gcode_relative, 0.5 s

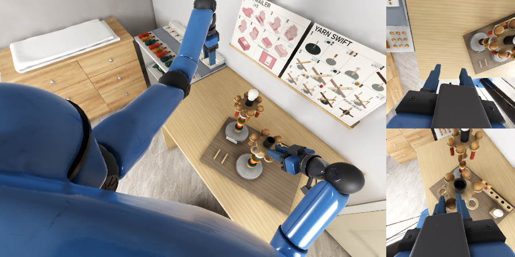R 455 -136 351, 45 54 -71, 77 -64 0, 27. L 749 253 437, 13 -11 -98, -66 -75 0, 48. Base. Camera 93 29 920, 48 23 -85, 43 -90 0

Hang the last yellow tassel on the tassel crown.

T1 G91 G1 X0.1 Y0.4 Z-35.1 A0.0 B0.0 C0.0 S38.7
